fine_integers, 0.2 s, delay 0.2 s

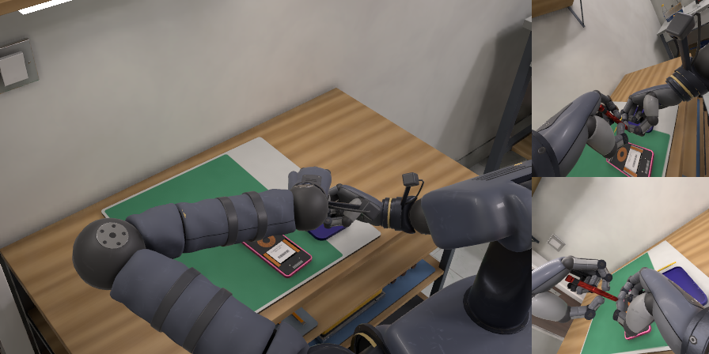R 481 29 927, 0 98 -22, 100 0 0, 0, tips 17 38 106, 19 50 108, 7 44 69, -10 41 62, -22 40 56. L 470 24 961, 26 -20 -94, -82 47 -33, 0, tips 18 -37 107, 18 -61 108, 6 -44 75, -10 -40 66, -21 -39 59. Base. Camera -283 470 1796, 69 -31 -66, -39 -92 2
48054,2925,92690,-13733,-13701,-10984,0,1726,3803,10588,1928,5029,10778,687,4372,6949,-971,4112,6183,-2164,3967,5577,47041,2377,96079,-14811,25784,-4606,24,1760,-3721,10654,1811,-6124,10820,629,-4367,7451,-979,-4040,6595,-2090,-3939,5946,0,0,0

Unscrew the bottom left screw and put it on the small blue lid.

48053,2922,92709,-13734,-13699,-10979,0,1882,4243,10350,1987,4705,10639,680,4394,6918,-974,4111,6200,-2112,4014,5488,47052,2378,96072,-14808,25784,-4606,0,1760,-3810,10586,1814,-5999,10806,630,-4365,7432,-979,-3990,6639,-2090,-3839,5946,0,-1,0
